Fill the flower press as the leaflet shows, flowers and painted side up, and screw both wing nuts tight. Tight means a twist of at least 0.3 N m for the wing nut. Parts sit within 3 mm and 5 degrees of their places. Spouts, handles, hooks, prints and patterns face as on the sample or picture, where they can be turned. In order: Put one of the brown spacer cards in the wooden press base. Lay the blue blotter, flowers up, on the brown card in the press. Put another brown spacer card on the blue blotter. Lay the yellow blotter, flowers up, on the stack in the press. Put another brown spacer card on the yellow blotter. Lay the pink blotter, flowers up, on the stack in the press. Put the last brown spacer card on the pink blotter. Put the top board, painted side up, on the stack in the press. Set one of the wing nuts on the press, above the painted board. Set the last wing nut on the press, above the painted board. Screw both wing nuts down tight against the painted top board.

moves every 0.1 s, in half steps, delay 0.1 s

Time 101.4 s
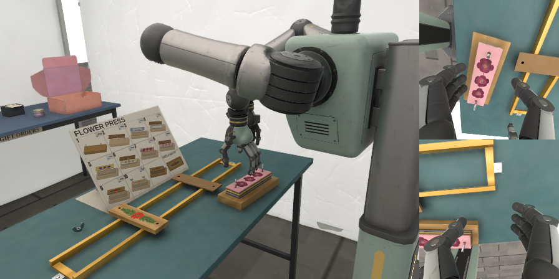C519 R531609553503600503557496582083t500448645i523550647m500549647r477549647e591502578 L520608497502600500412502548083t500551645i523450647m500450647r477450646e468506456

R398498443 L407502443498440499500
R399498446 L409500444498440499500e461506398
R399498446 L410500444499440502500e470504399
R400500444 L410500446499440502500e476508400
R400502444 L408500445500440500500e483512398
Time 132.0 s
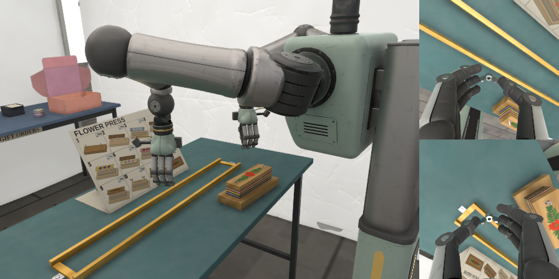C519 R535606546500600501528501404033t500474644i523522646m500525647r477524646e593508580 L470606476500600500509500600034t500526645i523478646m500475647r477477646e454508411

R533500397e452494485 L614500533500472500500e513474585
R526500414498502499500 L614498533500474500500e519476592
R524504430 L615500531501474498500t500496499i500501500r500501500e524492594
R518504451 L608500531503474499500t500495499m500505499
R512502466 L601500528503476499500
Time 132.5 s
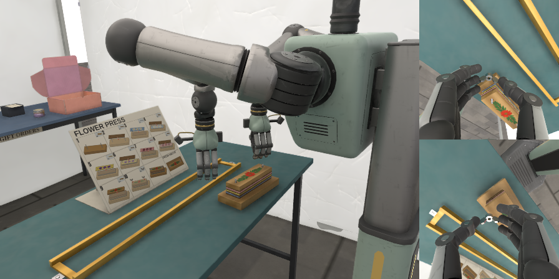C519 R542607524500600501527501404033t500474644i523522646m500525647r477524646e583507577 L498606484500600500487500599034t500526645i523478646m500475647r477477646e458504431

R506500479 L586502522501484498500t500496499r500501500
L569504517500490500500t500497499m500504499
L550506514500494500500t500498500
L535504510r500499500
L518502503t500499500i500499500m500503500
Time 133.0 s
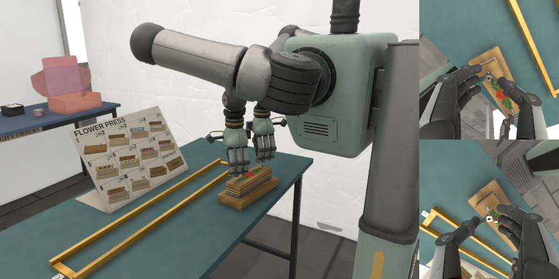C519 R543607520500600501527501404033t500474644i523522646m500525647r477524646e580508575 L519607490500600500474500596033t500526645i523479646m500475647r477478646e466506452

hold
hold
hold
hold
Lr500499500
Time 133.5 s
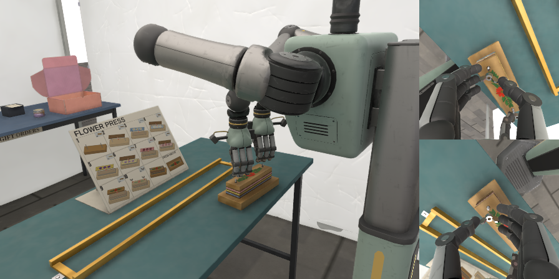C519 R543607520500600501527501404033t500474644i523522646m500525647r477524646e580508575 L521608490500600501474500596034t500526645i523478646m500474647r477477646e466506452

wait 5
R498500499
R496500500 L499500497
hold
hold
hold
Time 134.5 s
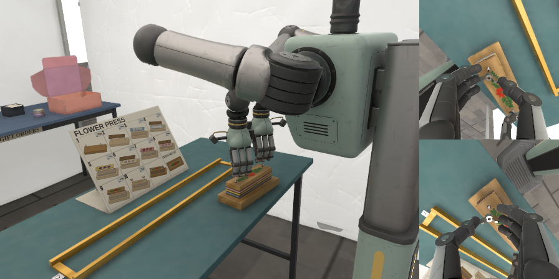C519 R542607520500600501527501404033t500474644i523522646m500525647r477524646e580508575 L520608490500600501474500596034t500526645i523478646m500474647r477476646e466506452

R509500499498504504500
R516502502496506505500
R517504505496506505500
R514506503497504503500
R506506500499504502500
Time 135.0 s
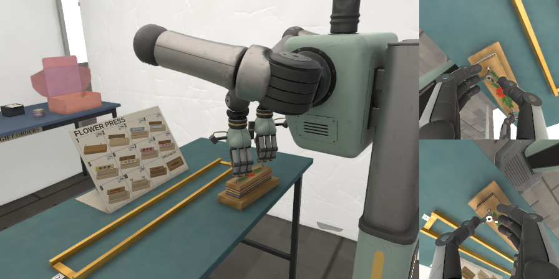C519 R545609521497600498523499403033t500474644i523522646m500525647r477524646e585510578 L521608490500600500474500596034t500526645i523478646m500474647r477476646e466506452

R503506499499502502500
R501508498
R501510498
R501510498
R501510498
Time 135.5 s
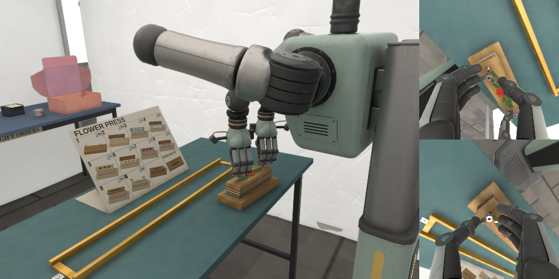C519 R546611521497600498523498403033t500474644i523522646m500525647r477524646e586512579 L520608490500600501474500596034t500526645i523478646m500474647r477476646e466506452

R501508498
R501506498
R501504498t500502500m500495499
R501502498500508500500
R502500496500548500500
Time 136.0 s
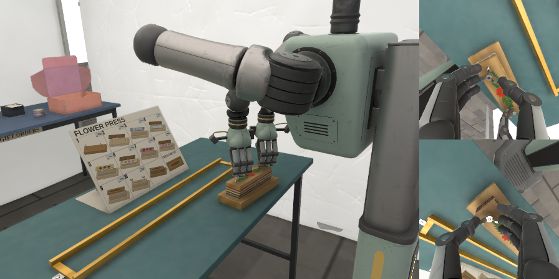C519 R546613521497600498522498402033t500474644i523522646m500525647r477524646e585513579 L520608490500600501474500596034t500526645i523478646m500474647r477476646e466506452

R500498496500592500500r500499500e491500496
R500498496501612498500t500503499i500499500m500496499
R500498496499616497500t500499501i500501501m500499500r500500501
R500500494498618499500e482492491
R500500496500616500500t500499501e477474487
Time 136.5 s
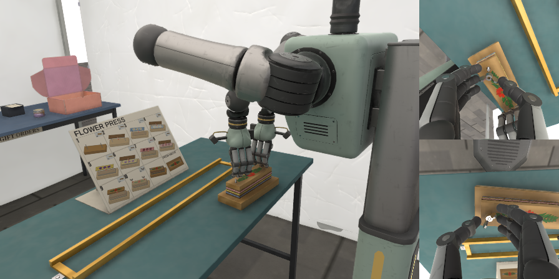C519 R545613521496600501438499422028t500476645i523523646m500522646r477523647e583514578 L520608490500600500474500596034t500526645i523478646m500474647r477476646e466506452

R500498496501616498500m500501500
R498496495498610499500m500501500e485498490
R499498497498570499500
R500498500500526500500
hold
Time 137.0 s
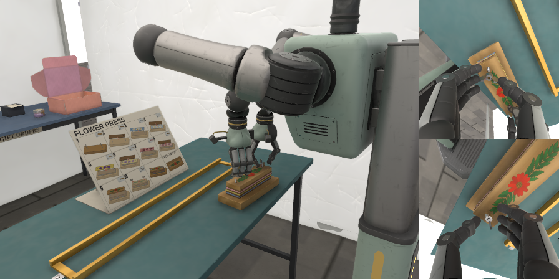C519 R545613520499600504400499495030t500475645i523523647m500523647r477524647e578511575 L520608490500600501474500596034t500526645i523478646m500474647r477476646e466506452

hold
hold
Rt500497500i500503500m500503500r500503500 L495500496499502493500
R501496498500494500500t500493500i500507500m500507500r500506500 L490502494499502487500
R500490500496472498500t500493500i500507500m500507500r500507500 L487504495499502487500
R498482504493446497500 L490506494500502489500
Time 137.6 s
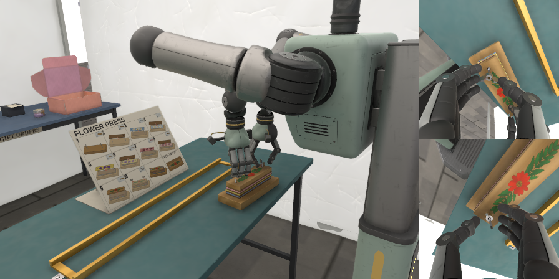C519 R545613521498600504400499493035t500473645i523526647m500526647r477526647e578511575 L519608490505600500475501597034t500526645i523478646m500474647r477476646e463508448

R501474503494416498500 L497506497
R502470501500394500500e508470497 L501506498499500497500
R503476499502386501500e502468494 L503506499
R502482496502384501500e502480496 L501508498
R502490496502382501500e501492498 L501510498
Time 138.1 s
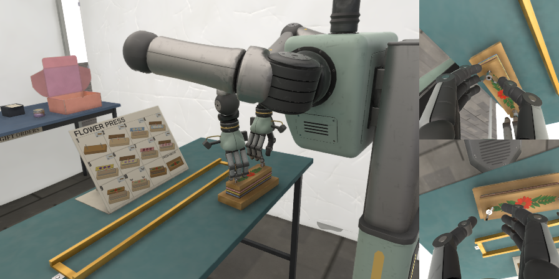C519 R545607521500600500435500424045t500468645i523530647m500531647r477531647e583505576 L518610490511599499476504597034t500526645i523478646m500474647r477476646e461510445

R499496497502384501500e498492499 L501510498
R501500498500384500500 L501510498
R501500498500386500500e500494500 L501508498
R503500499501400503500 L503506497
R501498498501422503500 L503502499500508500500
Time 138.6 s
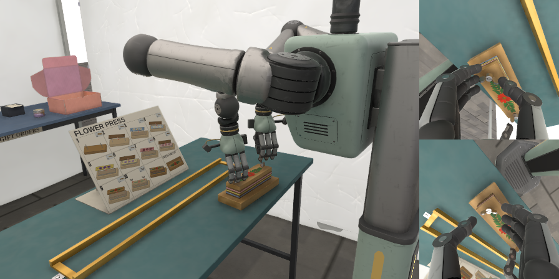C519 R545606521500600500537500407045t500468645i523531647m500531647r477531647e582503575 L518613490510599499475504597034t500526645i523478646m500475647r477476646e461512445

R501498498500456500500 L503500499500548500500e509486515
R501498498500484500500 L503498499500592500500
L504498502500612500500
L504498502500618500500
L504498500500618500500t500499500i500499500m500499500e529470535
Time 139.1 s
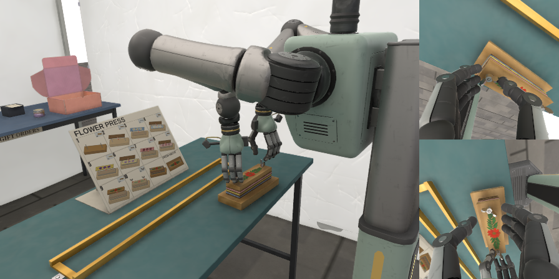C519 R545606521500600500568500427045t500468645i523531647m500531647r477531647e582503575 L518613490508599494531504595031t500525645i523478646m500477647r477476646e464509450

L503498499500616500500m500499500
L503496499500616500500
L503496499500608500500i500499500
L503498499500566500500t500501500
L501500498500524500500
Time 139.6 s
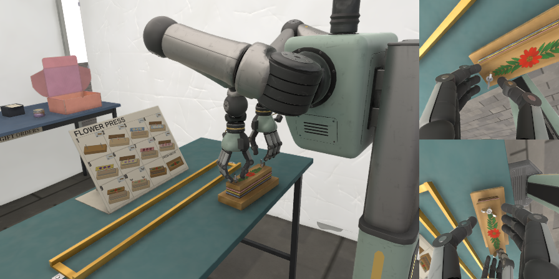C519 R545606521500600500568500427045t500468645i523531647m500531647r477531647e583503575 L519613490498599490598504518031t500525645i523477646m500476647r477476646e472501459

hold
hold
hold
hold
L503498497t500503500i500496500m500497500r500496500
L502496496502496501500t500507500i500493500m500493500r500493500
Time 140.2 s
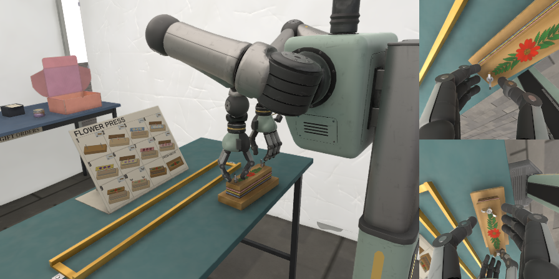C519 R545606521500600500568500427045t500468645i523531647m500531647r477531647e583503575 L519613490497599490600504507032t500526645i523476646m500476647r477476646e472501459

L500490496512474498500i500493500
L499484493520446497500
L499476493516416498500e477498461
L500472494506396500500e487492478
L503474499502386501500e494498489
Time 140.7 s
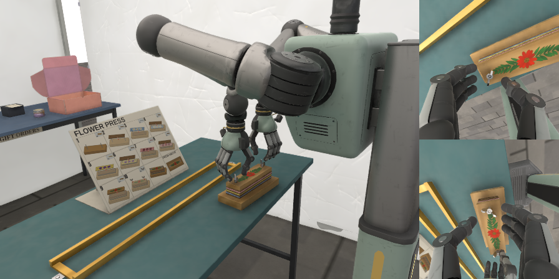C519 R545606521500600500568500427045t500468645i523531647m500531647r477531647e583503575 L518609489500600500585500553045t500532645i523469647m500469647r477470646e467500451

L503482499500384500500e495504491
L503490499500384500500
L501496498500384500500
R501498498 L501500498500384500500
L502500496499386502500e496514500
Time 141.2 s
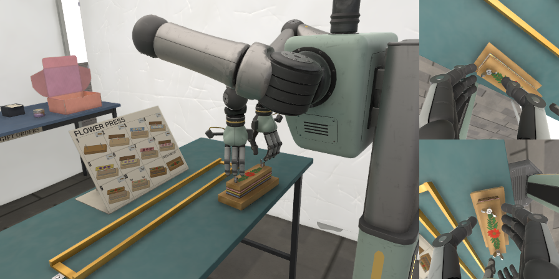C519 R545606521500600500568500427045t500468645i523531647m500531647r477531647e583503575 L519606489500600500505500600046t500532645i523469647m500469647r477469646e466502450

Re499494497 L503498497501402503500
L503498499502422501500
L503500499500456500500
L501500498500486500500
L501498498500498500500
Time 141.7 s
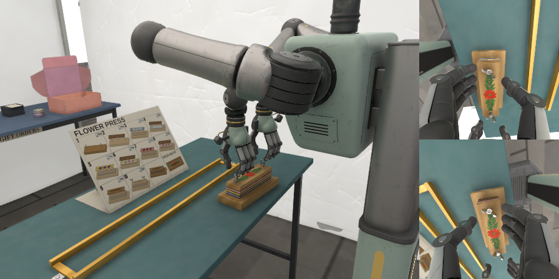C519 R545606521500600500568500427045t500468645i523531647m500531647r477531647e582502575 L519606489500600500432500573046t500532645i523469647m500469647r477469646e465505450

hold
hold
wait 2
R502500496500492500500t500504500i500496500m500496500r500495500 L503500499500494500500t500496500i500503500m500504500r500503500
R502500496500484500500t500508500i500493500m500493500r500492500 L503502499500488500500t500493500i500507500m500507500r500507500
R501502498502480501500t500511500i500490500m500490500r500489500 L503504499500484500500t500490500i500510500m500511500r500510500
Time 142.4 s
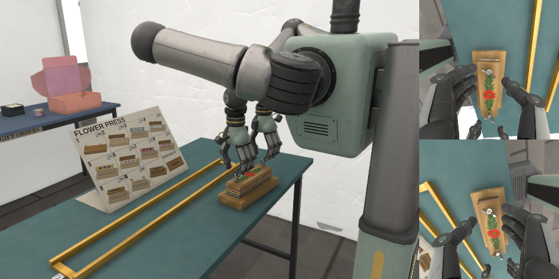C519 R545606521500600500570500428044t500468645i523530647m500530647r477530647e582502575 L519606489500600500430500572045t500532645i523469647m500470647r477470646e465505450

R501504498502480501500t500512500i500489500m500489500 L501504498500484500500t500488500i500512500m500512500r500511500
R501504498500480500500t500506500i500495500m500495500r500493500 L501504498502486501500t500496499i500502500m500502499r500501500
R501504498500480500500t500505500i500495500m500495500r500495500 L501504498502486501500t500485495i500507498m500507497r500507498
R503504499500480500500t500504499m500498500r500496499 L501504498500484500500t500498500i500502500m500503500r500502500
R503504499500480500500t500509497i500495499m500495499r500494498 L501504498500484500500t500498501i500504501r500504501
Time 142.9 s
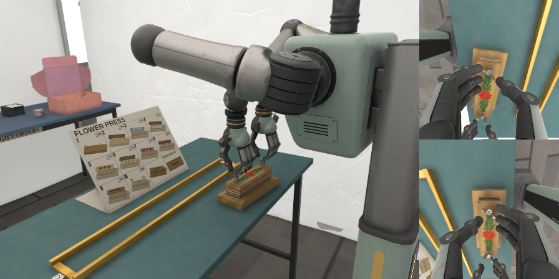C519 R545607521500600500583500444020t500481645i523518647m500518647r477518647e582503575 L519607490500600500420500560018t500517643i523481646m500482645r477481646e465507450

R501506498500482500500t500501500i500499500m500499500r500499500 L501506498500484500500t500501501i500500501m500499501r500499501
R501508498500482500500i500499500m500499500 L502508496500484500500t500487495i500507498m500506498r500507498
R502514496500480500500 L501514498500486500500t500500501i500501500m500501500r500502500
R502518496 L501518498t500496499i500504499m500503499r500503499
R501516498500536500500e494512500 L501518498500536500500t500506503i500498501m500498501r500498501e504502506
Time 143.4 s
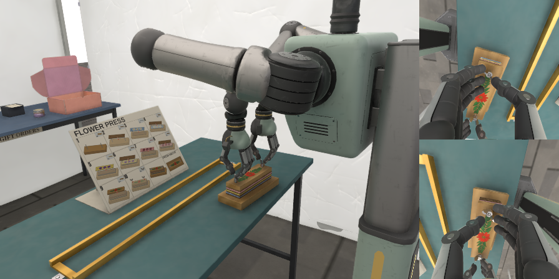C519 R545610521501600500592499460016t500483645i523516647m500516647r477516647e580505575 L519610490500600500412500548010t500513643i523485646m500486646r477485646e464510451

R501512498500584500500e497512501 L501512498500582500500
R501506498500606500500e499514502 L503506499500602500500r500499501
R503502499500612500500 L503502497500606500500t500503500
R503500499500612500500 L501500498500606500500t500502500
R501500498499612497500e501510503 L501500498500608500500
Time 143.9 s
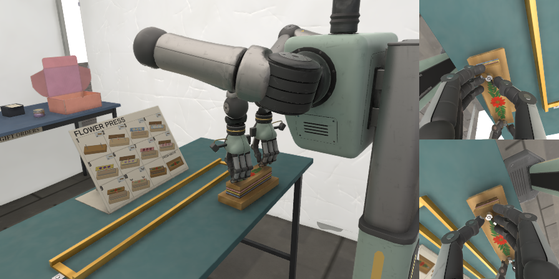C519 R545613521500600500533500406017t500482645i523516647m500517647r477516647e580509576 L519613489500600500472500596017t500518645i523484647m500484646r477484647e466507452

R501500498499612497500m500499500 L501498498500606500500
R501500498500612500500 L501498498500606500500
R501500498500610500500e501508503 L501500498498606499500e507482503
R501498498498604499500 L501500498498600499500t500499500
R501498498500566500500 L501498498500562500500
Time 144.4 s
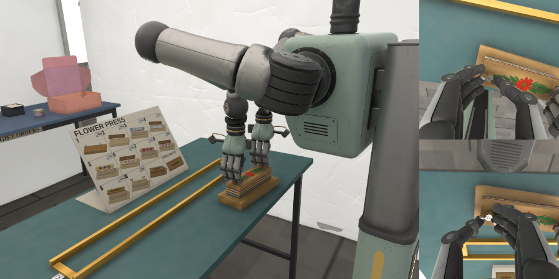C519 R545613521500600500443500418017t500482645i523516647m500516647r477516647e581511576 L519613489500600500558500581018t500519645i523484647m500484647r477484647e467504453

hold
Rt500501499
R501500498500500500500 L501500498500500500500t500498500
hold
R501498498500492500500m500498500 L501498498500492500500
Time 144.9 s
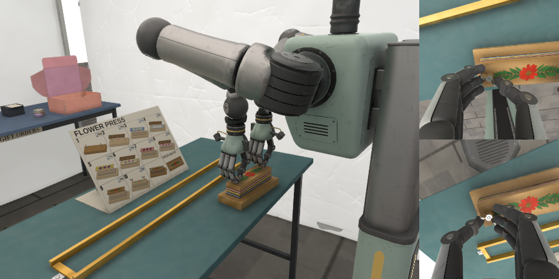C519 R545613521500600500422500437017t500482645i523516647m500516647r477516647e581511577 L519613489500600500578500563018t500519645i523484647m500484647r477484647e468503453

R502496496500452500500t500501500 L501496498502452501500t500498499
R502492496500408500500m500498499e501486498 L501492498502410501500
R501486498500390500500m500500499e502478496 L502488496500390500500
R501484498502386501500m500501500e501480498 L503484497500386500500t500501500
R502484496501382503500e504482500 L503484499502382501500
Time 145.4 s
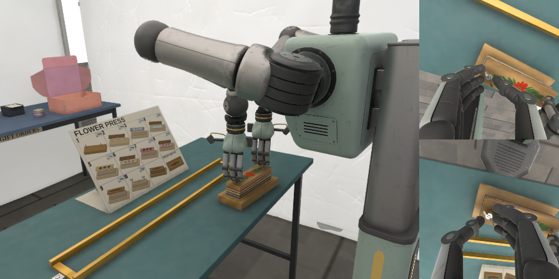C519 R545611521500600500477500403014t500483645i523516647m500515646r477516647e581509576 L519611489500600500523500597015t500517645i523484647m500484647r477484647e467504452

R501484498501384503500e505478498 L503484499502384501500
R503486499502384501500 L501486498500384500500
R503490499502384501500t500499500 L503490499500384500500e497506497
R501494498500384500500 L501496498500384500500e500504500
R501498498500384500500 L503498499502384501500e506486502
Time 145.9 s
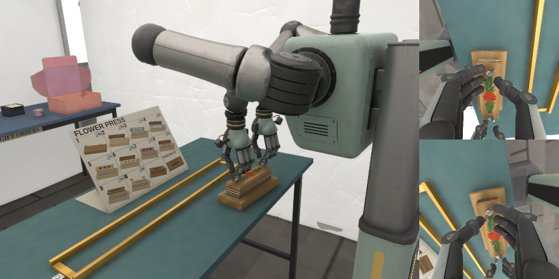C519 R545608521500600500582500443016t500482645i523516647m500516647r477516647e581503575 L519608489500600500418500557016t500518645i523484647m500484647r477484647e465506451

R501498498501384503500 L501498498502384501500
R503500499501384503500 L501500498500384500500e500504500
R501502498501384503500 L501504498500384500500
R501508498502384501500e493496497 L501508498500384500500
R501514498500384500500e491498496 L501514498500382500500e501506503
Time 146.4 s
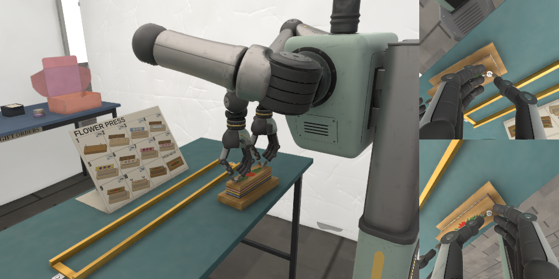C519 R545608521500600500593500536016t500482645i523516647m500516647r477516647e581502575 L519609489500600500407500464016t500518645i523484647m500484647r477484647e465506451

R501518498500398500500e493504497 L501518498502398501500e505496509
R503516499499480502500e497514501 L501516498502480501500e508496507
R503512499500566500500e498518504 L503512499500566500500e504496506
R501506498500608500500e500518504 L501506498500608500500e503496503
R501502498500614500500t500501500 L503502499500616500500
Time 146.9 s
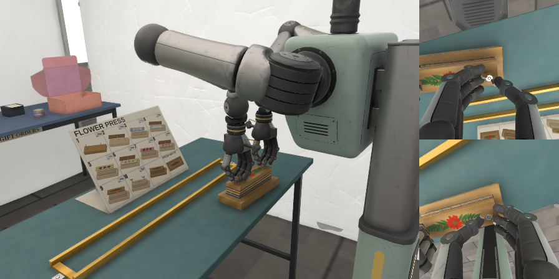C519 R545613521500600500591500543017t500482645i523516647m500516647r477516647e580505575 L519613489500600500409500458017t500518645i523484647m500484647r477484647e466506453

R501502498501616498500 L501500498498616499500t500499500
R501500498499616497500e501508503 L501500498498616499500
R503500499498616499500 L503500499500616500500
R503500499500616500500 L503498499500616500500t500499500
R501500498501616498500e498510504 L503498499500616500500m500501500
